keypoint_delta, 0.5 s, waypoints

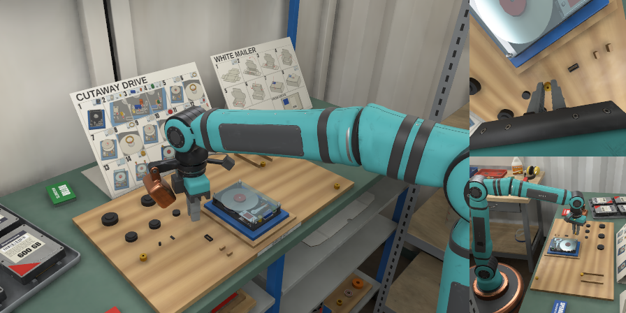R -92 594 742, 0 100 0, 41 0 -91, 14. Base. Camera 647, 1 51 86, 100 -1 0

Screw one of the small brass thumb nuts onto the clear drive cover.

R534468548489499484513499517 B500500500
